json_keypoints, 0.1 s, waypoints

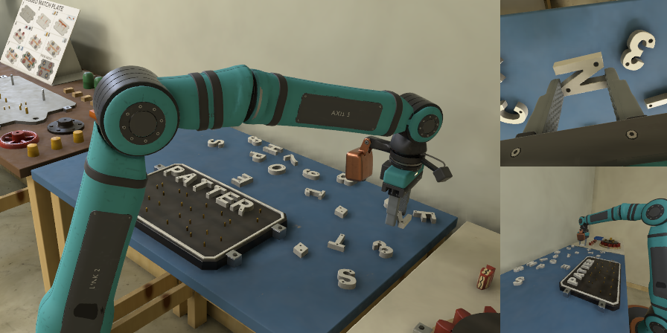R 530 -540 57, 0 0 -100, -96 27 0, 47. Camera -517 -557 652, 85 29 -44, 34 -94 4
{"arm": {"points": [530.0, -540.6, 177.0, 561.9, -549.5, 57.0, 498.0, -531.3, 57.0]}}

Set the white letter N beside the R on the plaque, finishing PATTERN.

{"arm": {"points": [518.8, -480.5, 187.0, 546.2, -488.3, 67.0, 491.7, -472.9, 66.9]}}
